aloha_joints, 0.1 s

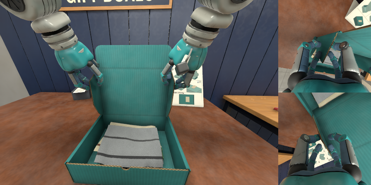R joints 99 51 -92 122 65 -67 83, 463 -109 249, 50 11 -86, 82 26 51, 28, tips 0 -20 123, 20 0 123, 0 21 123, -21 0 123. L joints 114 56 -115 122 -112 47 80, 477 157 244, 49 -13 -86, 81 -31 50, 27, tips 0 21 123, 21 0 123, 0 -20 123, -20 0 123. Torso joints 498. Base. Head 0 22. Camera 169 0 329, 93 0 -37, 0 -100 0
[1.995, 0.977, -2.002, 2.128, -1.953, 0.816, 1.392, 0.21, 0.000, 0.021, 0.123, 0.021, 0.000, 0.123, 0.000, -0.020, 0.123, -0.020, 0.000, 0.123, 1.728, 0.886, -1.601, 2.125, 1.137, -1.174, 1.452, 0.22, 0.000, -0.020, 0.123, 0.020, 0.000, 0.123, 0.000, 0.021, 0.123, -0.021, 0.000, 0.123, 0.498, 0.000, 0.000, 0.000, 0.001, 0.383]

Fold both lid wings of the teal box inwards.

[1.987, 0.943, -1.978, 2.117, -1.956, 0.873, 1.506, 0.20, 0.000, 0.021, 0.123, 0.021, 0.000, 0.123, 0.000, -0.018, 0.123, -0.021, 0.000, 0.123, 1.732, 0.843, -1.592, 2.103, 1.140, -1.232, 1.557, 0.22, 0.000, -0.020, 0.123, 0.021, 0.000, 0.123, 0.000, 0.020, 0.123, -0.020, 0.000, 0.123, 0.498, 0.000, 0.000, 0.000, 0.001, 0.383]
